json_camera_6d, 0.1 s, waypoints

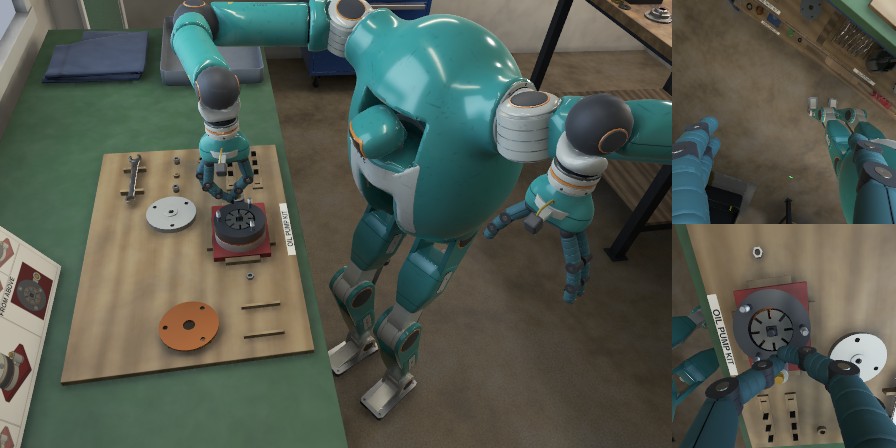R -212 -63 1046, -6 70 71, -99 5 -13, 7, tips 0 -8 146, 12 2 143, -12 31 147. L 290 52 778, -8 72 69, -65 -56 51, 126, tips 0 75 145, 12 -74 147, -12 -74 147. Base. Camera 822, 7 -72 -69
{"right": {"position": [-0.212, -0.063, 1.046], "rotation": [0.126, 0.708, -0.695, -0.990, 0.050, -0.129], "gripper": 0.007, "thumb": [0.000, -0.008, 0.146], "index": [0.012, 0.002, 0.143], "middle": [-0.012, 0.031, 0.147]}, "left": {"position": [0.290, 0.052, 0.778], "rotation": [-0.754, 0.408, -0.514, -0.652, -0.560, 0.512], "gripper": 0.126, "thumb": [0.000, 0.075, 0.145], "index": [0.012, -0.074, 0.147], "middle": [-0.012, -0.074, 0.147]}, "base": [0.000, 0.000, 0.000]}

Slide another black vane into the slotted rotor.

{"right": {"position": [-0.213, -0.051, 1.060], "rotation": [0.081, 0.709, -0.701, -0.995, 0.020, -0.095], "gripper": 0.000, "thumb": [0.000, -0.002, 0.144], "index": [0.012, -0.012, 0.134], "middle": [-0.012, 0.031, 0.147]}, "left": {"position": [0.289, 0.053, 0.778], "rotation": [-0.754, 0.416, -0.508, -0.652, -0.561, 0.509], "gripper": 0.126, "thumb": [0.000, 0.075, 0.145], "index": [0.012, -0.074, 0.147], "middle": [-0.012, -0.074, 0.147]}, "base": [0.001, 0.000, 0.000]}
